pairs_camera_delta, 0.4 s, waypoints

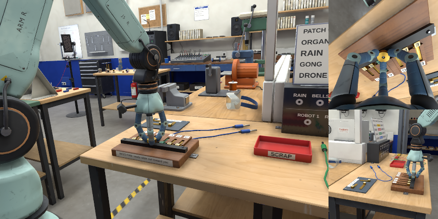R -40 92 765, 6 97 25, -3 -25 97, 23, tips 0 -19 146, 17 10 146, -17 10 146. Base. Camera 332, -6 -97 -25

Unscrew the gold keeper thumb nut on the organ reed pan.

position x=+0 y=-1 z=+0 rotation rx=-3.2 ry=-49.7 rz=-13.5 grip=-15 thumb thumb_x=+0 thumb_y=+14 thumb_z=-7 index index_x=-17 index_y=-12 index_z=-10 middle middle_x=+18 middle_y=-10 middle_z=-10 | base forward=+0 left=+0 turn_left=+0.0
